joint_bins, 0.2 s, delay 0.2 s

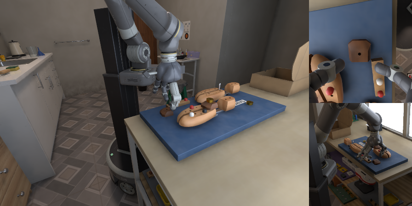R joints 106 29 68 123 -51 60 -160, 346 -320 73, 0 1 -100, -59 81 1, 55, tips 0 -42 168, 30 125 157, 0 36 163, -30 125 157. Torso joints 652. Base. Camera 497 -854 343, -34 83 -43, 93 36 -5

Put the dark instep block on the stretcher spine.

130 129 128 128 128 127 125 83 128 129 125 128 128 127 128 127 128 128 128 128 128 128 128 128
